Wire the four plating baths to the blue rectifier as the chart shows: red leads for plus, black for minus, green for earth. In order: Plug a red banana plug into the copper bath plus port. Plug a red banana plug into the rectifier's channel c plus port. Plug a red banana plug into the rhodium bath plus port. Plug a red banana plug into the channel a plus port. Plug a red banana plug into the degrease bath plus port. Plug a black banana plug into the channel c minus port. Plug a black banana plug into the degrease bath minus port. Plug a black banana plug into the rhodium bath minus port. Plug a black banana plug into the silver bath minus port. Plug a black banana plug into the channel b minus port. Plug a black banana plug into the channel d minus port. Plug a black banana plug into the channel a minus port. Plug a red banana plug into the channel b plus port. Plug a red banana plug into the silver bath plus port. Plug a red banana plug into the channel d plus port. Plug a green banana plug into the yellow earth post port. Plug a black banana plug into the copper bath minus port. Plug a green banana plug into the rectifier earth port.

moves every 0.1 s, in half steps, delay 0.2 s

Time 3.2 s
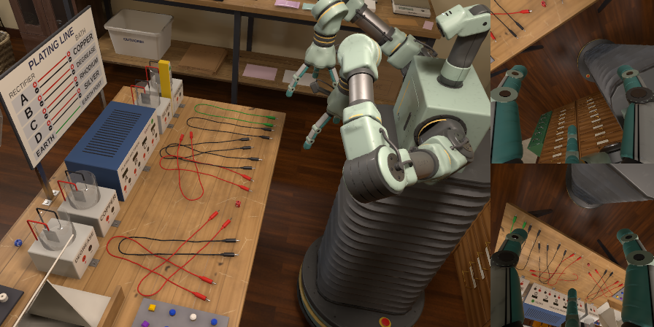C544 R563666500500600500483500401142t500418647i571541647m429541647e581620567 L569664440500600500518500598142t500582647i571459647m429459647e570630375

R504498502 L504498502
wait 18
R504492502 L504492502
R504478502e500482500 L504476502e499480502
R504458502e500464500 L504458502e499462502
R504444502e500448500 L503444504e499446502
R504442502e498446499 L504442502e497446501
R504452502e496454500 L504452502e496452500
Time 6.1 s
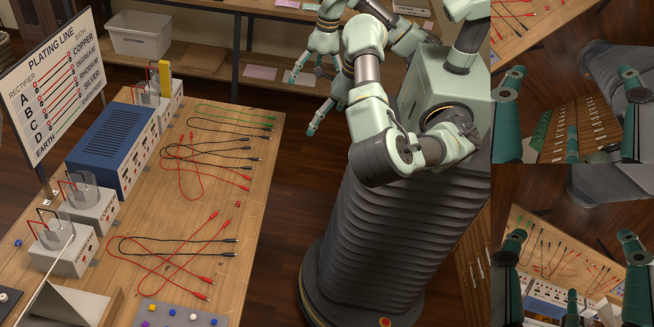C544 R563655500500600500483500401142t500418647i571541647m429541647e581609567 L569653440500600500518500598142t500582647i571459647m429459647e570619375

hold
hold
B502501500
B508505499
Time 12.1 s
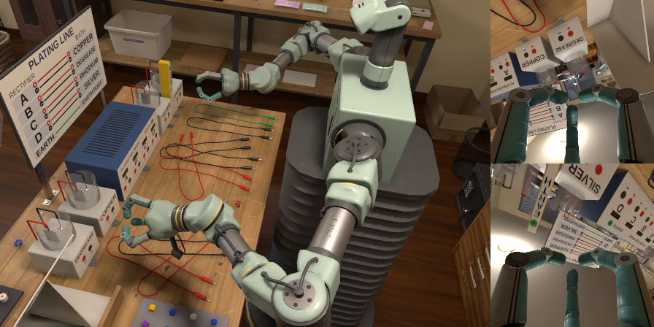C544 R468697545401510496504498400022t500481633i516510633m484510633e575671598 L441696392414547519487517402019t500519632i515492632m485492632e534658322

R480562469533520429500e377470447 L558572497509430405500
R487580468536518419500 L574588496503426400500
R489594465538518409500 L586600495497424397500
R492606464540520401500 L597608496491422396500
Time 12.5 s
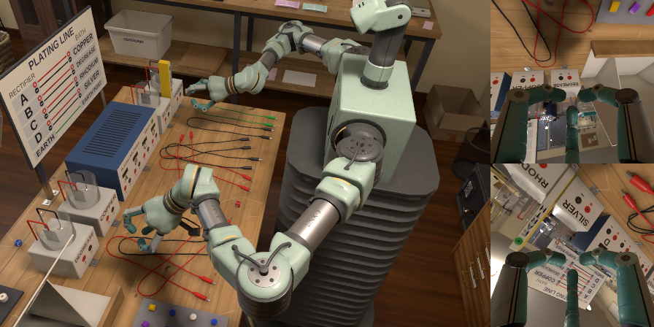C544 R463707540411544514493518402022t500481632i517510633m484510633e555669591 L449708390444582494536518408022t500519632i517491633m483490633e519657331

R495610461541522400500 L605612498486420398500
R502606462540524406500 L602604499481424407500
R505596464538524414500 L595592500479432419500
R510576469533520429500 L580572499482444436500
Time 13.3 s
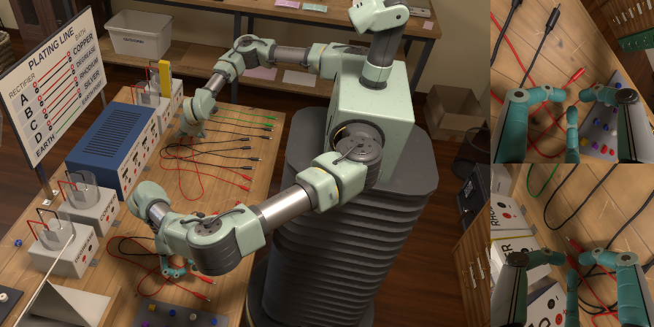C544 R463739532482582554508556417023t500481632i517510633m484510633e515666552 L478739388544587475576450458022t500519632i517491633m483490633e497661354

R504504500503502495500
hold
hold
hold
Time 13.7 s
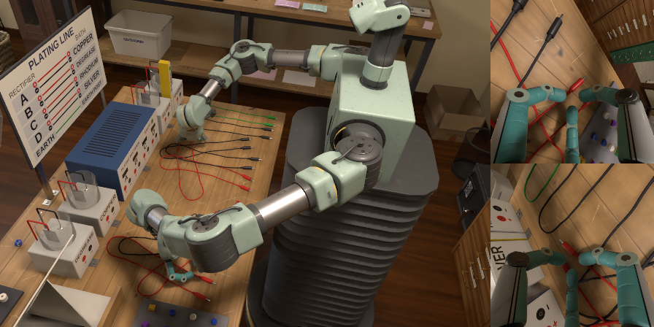C544 R464742531492581558511559420023t500481632i517510633m484510633e512668546 L482742388554581476574441467022t500519632i517491633m483490633e496663357

hold
hold
L504494502
R505496503 L505494503
L505494503
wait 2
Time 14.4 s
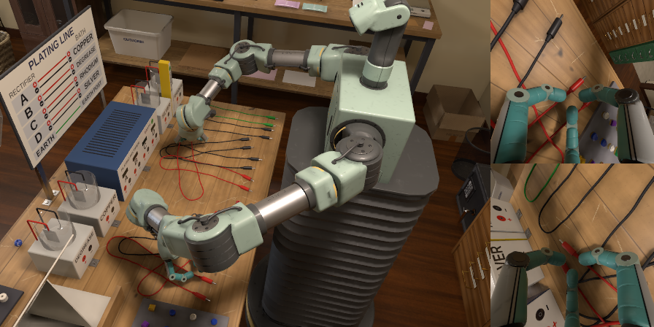C544 R464742531492581559511559420023t500481632i517510633m484510633e512668545 L482742388554581476574441467022t500519632i517491633m483490633e496663357

R502510513498490499500 L513512496
R501524523498480499500 L523526490
R502532526 L526532489
R502528522500488500500t500504500i496498500m504498500 L523526491t500496500i496502500m504502500
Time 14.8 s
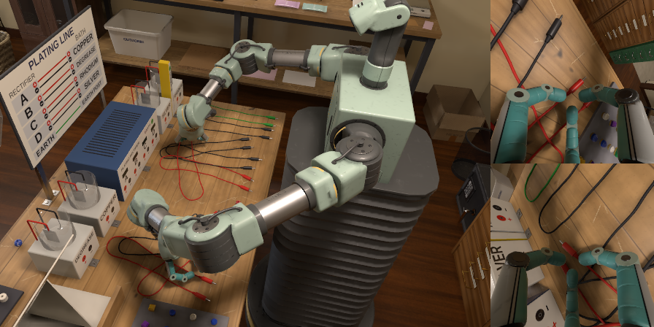C544 R464742531492581558511559420023t500481632i517510633m484510633e513668546 L483742388554581476574441467022t500519632i517491633m483490633e496663357

R502518514t500505500i495498500m504497500 L515516497t500495500i495502500m504503500
R500510509i495498500m505497500 L510510498t500495500i495502500m505503500
R500504504t500504501i495497500m505497500 Lt500496500i495503500m505503500
Rt500504501i496497500m505497500 L504502500t500496500i495502500m505502500
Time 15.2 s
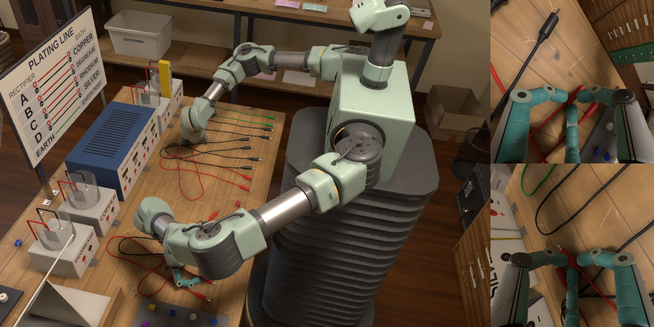C544 R464747535487581557519559421015t500485632i513508633m487508633e515672550 L487747386554581476574441467015t500515632i513492633m487492633e498666355

R504502502t500504500i495497500m505497500 L504502500500502500500t500496500i495502500m505502500
R504504502t500501499i498499498m502499498 L504504500t500501500i498500499m502500499
Rt500503497i494497495m506497495 Lt500498499i495502496m505502496
L504506500500500500500t500498498i494503495m506503495
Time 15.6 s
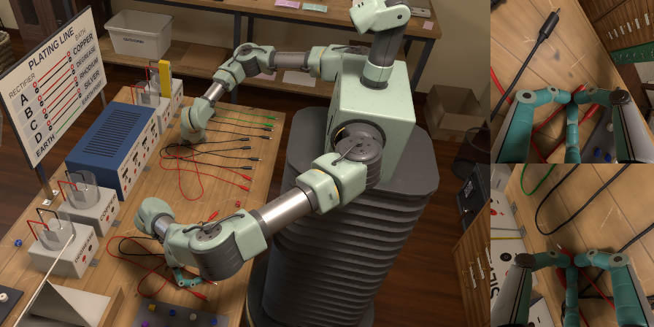C544 R464747535487581557519559421008t500488633i511506634m490505634e515673550 L487747386554581476574441467007t500512633i510495634m490494634e498666355

R504504502 Li495502496m505502496
Rt500501500m506498496
Lt500498500i495501497m505501497
hold
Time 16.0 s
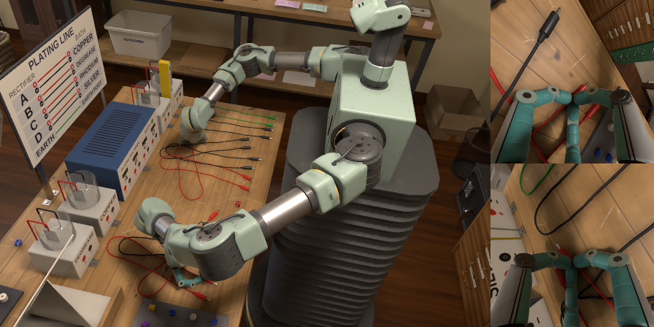C544 R464748535487581557519559421006t500489631i510505632m490504633e515673550 L487748386553581476574442467006t500511631i510496632m490496632e498667355

hold
R504498502 L504492500500504500500
R504494502t500502500i494499496m507499495 L502480501500510500500
R502484501500498500500 L495464504502524505500
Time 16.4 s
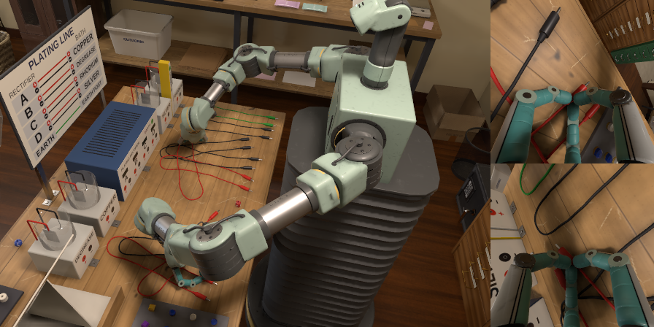C544 R464748535487581557519559421005t500489631i510505632m490504633e515673550 L487748386553581476574442467006t500511631i510496632m490496632e498667355

R503474499499494502500i492498495m509498494 L488452510506540510500i494502496m506502496
R502464492496488500500t500502499i491497494m509497493 L480446512515560519500i494502496m507502496
R501456485494482499500t500503499i491496494m510497493 L470444514521576525500t500498499i493503495m508502495
R499452477490474497500t500505497i491495494m509495493 L459446514529588526500i492503495
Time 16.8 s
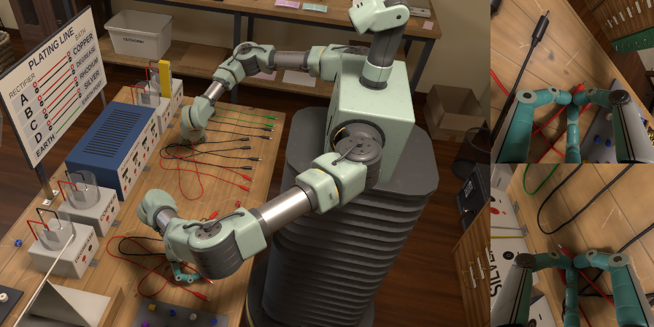C544 R464746535486581557520558421005t500490631i509505632m491504632e515672550 L485743387546584471570445454005t500510631i509496632m490496632e498664354

R496450469488468496500 L448450518532598526500t500497498i491503494m509503494
R493452462488462494500 L440456520529604518500t500495497i490504493m509505493
R492454455488456494500i491495493m510495493 L433460524524610510500m509505494
R489460443491448495500 L429466528512612504500e494520512
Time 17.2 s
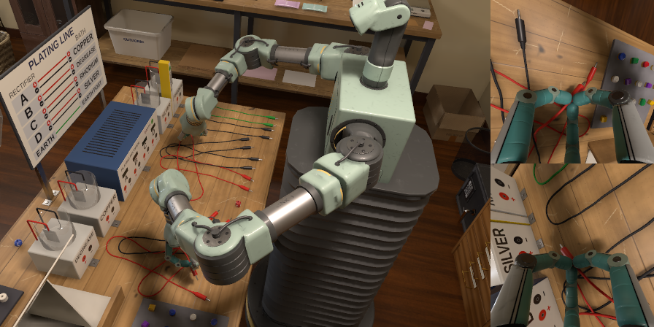C544 R463738530479584550533554422002t500492630i509504632m491503632e516667554 L477735389518593469543464417004t500510631i509496632m491495632e501661350

R487464434498444499500 L429472537497612501500i491504494e483528527
R484472426506442505500 L430480547484612505500m509504494e470532548
R481480420511442513500 L431488554475610509500t500497499
R479492415513444518500 L434496562468608517500
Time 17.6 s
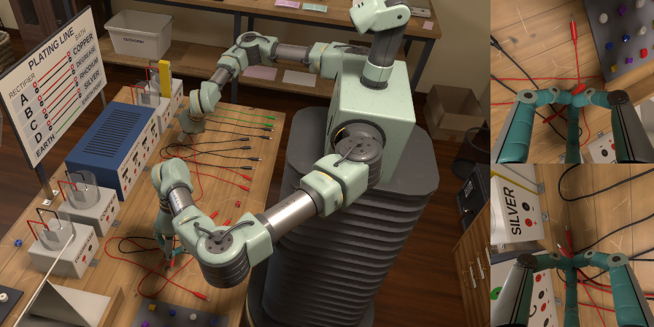C544 R460732521469587539555550433002t500492629i509504632m491503632e517665555 L464730394496596471486470406002t500508629i509497632m491497632e501663349

R476500413514446521500 L434500569466608525500
R475508419513450523500 L436506575468606531500
R474512425511454522500 L437510578473606535500
R473514436508458520500 L436518575481606535500
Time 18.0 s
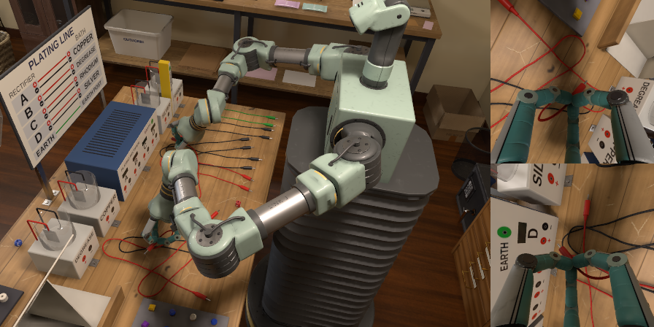C544 R456731508452581533567558454002t500492629i509504632m491503632e515667550 L453730402471589466443455431001t500507630i509497632m491497632e497669358

R471518447505462516500 L435522572489604535500
R469518461502466513500 L436524561494598529500
R469520473503472508500 L439524552498586521500
R472518485502480505500 L447522537499568515500
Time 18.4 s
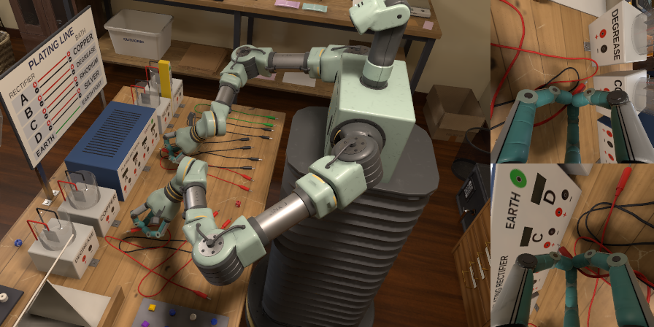C544 R450734496435573522569569477002t500492629i509504632m491503632e514672546 L440733417437576487425435484001t500507630i509497632m491497632e499679359

R476516494501488503500 L455522526502548510500
R481510501499494502500 L465514515502528505500
R484502505 L474506507
R487498504 L484500505
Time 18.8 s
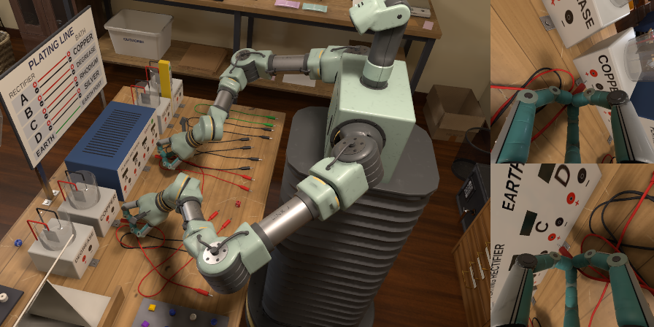C544 R444737493431571516569571486002t500492629i509504632m491503632e514675545 L431737424430571511430429512001t500507630i509497632m491497632e502680355

R491496504 L489498503
R495496502
R496496503 L497496501
hold
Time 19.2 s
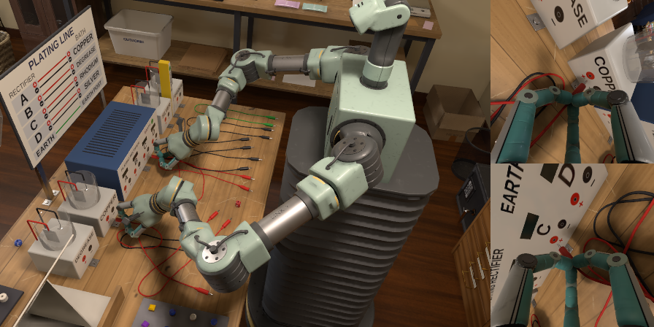C544 R442738493431571515569571486002t500492629i509504632m491503632e514675544 L427738425430570514431429514001t500507630i509497632m491497632e501680356

hold
hold
R499500502499500502500 L499498502501500503500
R497502501500500504500 L496500503501500507500
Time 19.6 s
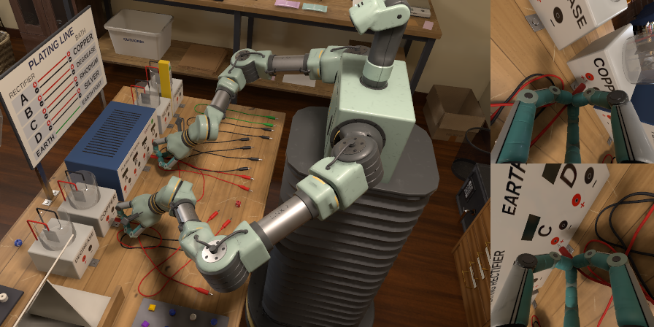C544 R441738493431570515569571486002t500492629i509504632m491503632e513675544 L427738425430570514431429514001t500507630i509497632m491497632e501680356

R493504501 L494500503
R493502501 L492500503
R489498503 L489498503
R487496504 L487498504
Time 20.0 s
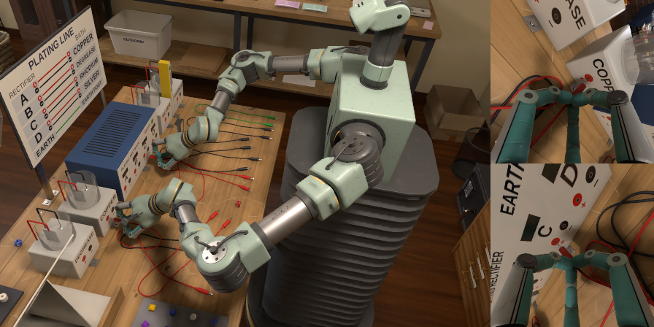C544 R440738493429569515568572486002t500492629i509504632m491503632e514676544 L426738425428568514433427514001t500507630i509497632m491497632e501681356

R483494507 L484496505
R480494508 L481494506
R477494510 L478492504
R471494512 L472492506
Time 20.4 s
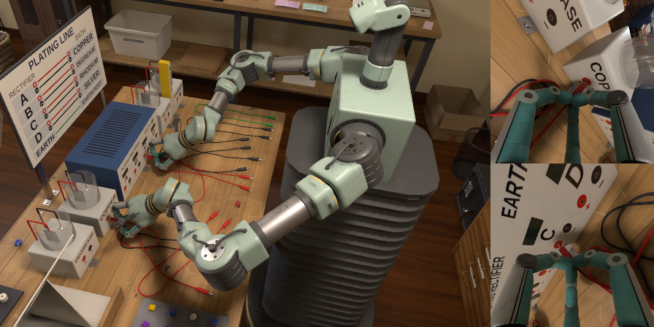C544 R438738493429569515568572486002t500492629i509504632m491503632e513676543 L424738425428568514433427514001t500507630i509497632m491497632e501681358

R471496512 L470494505
R470494514 L471494508
R473496513i490495494 L474496507
L479498505t500498499i490506493m510506493
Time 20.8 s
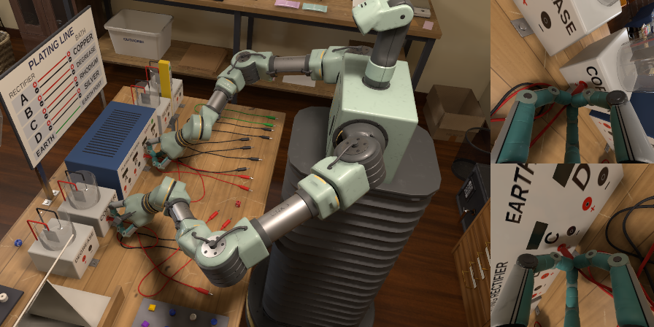C544 R436738494430570514568572486002t500494629i509505632m491505632e513675542 L422738426429569514433427514001t500506629i509495632m491495632e499681359

R481496510 Lm510506494
hold
hold
R495496504t500501500 L496496503
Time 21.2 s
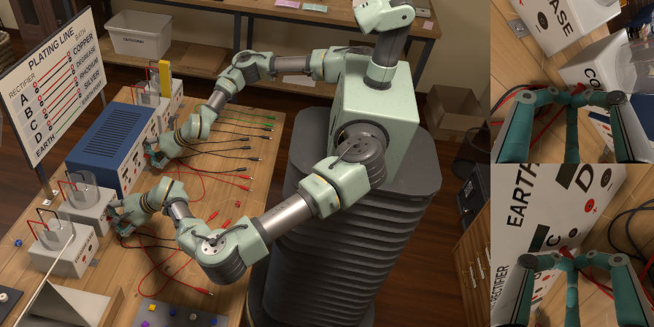C544 R434738494430570514568572486002t500494629i510506632m491505632e513675541 L420738426429569514433427514002t500506629i509495632m491494632e499681361

R508498502 L506496501
R512498499 L509496500
L509496500
R506496501t500499501i494497496m506497496 L506496501t500501500i494503495m506503495
R504496502t500496502i499500498m501500498 L504496502t500504502i499500498m501500498
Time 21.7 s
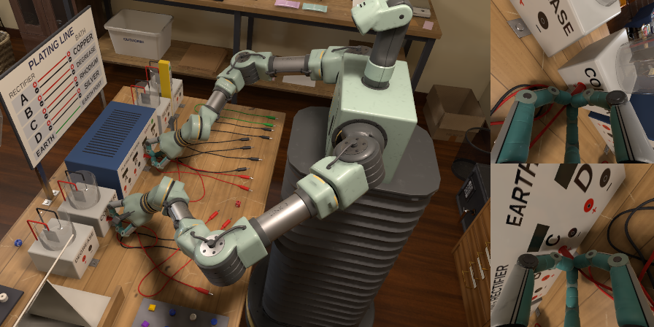C544 R435738494429569515568572486002t500494629i509505632m491505632e513675542 L421738426428568514433427514002t500506629i509495632m491495632e499681360

R506494501t500488503i507505500m492505500 L505494503t500512503i507495500m492495500
R509494500t500487503i508506500m491506500 L511492501500498500500t500513504i508494501m491494501
R515488501t500490502i507505501 L520484497500492500500t500511502i508494501m492495501
R520482501500502500500t500497501m497502501 L530476491501484498500t500503500i503498500m497498500e497490496
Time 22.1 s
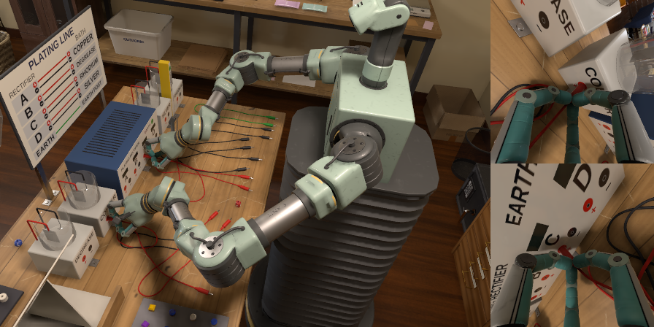C544 R435738494429569515568572486007t500489631i511505632m490505632e513675542 L421738426428568514433427514007t500511631i511495632m490495631e499681359

R526474502499510497500 L542466481500466496500
R531470505499518497500t500501500 L550464470499448493500
R536466514498528495500e491478491 L558464454501430485500t500499500
R535466523496536491500i499500500 L563464440502416479500
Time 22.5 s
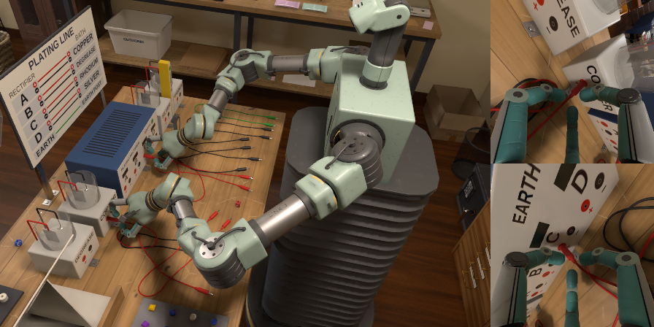C544 R438736494430569516568572485024t500480633i517510633m483509633e513674543 L425735424428569509432427508024t500520632i517490632m483490632e500680358

R533468536494544486500 L565468428508406472500
R533474544491550482500 L566472422513400466500
R530478554489554478500 L566478417519398465500
R529482560485556476500 L564480416525398466500
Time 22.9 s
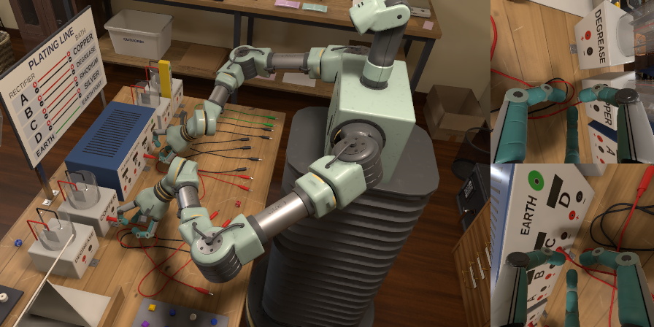C544 R443732497435572525567569473023t500480633i517510633m483509633e512671543 L433731416435575485428434481023t500519632i517490632m483490632e498678361

R526488563482558475500 L568488418530398468500
R524494562480560478500 L569494421534396475500
R522502557481562481500 L571500429532394483500
R518508552484564487500 L572506436526392489500
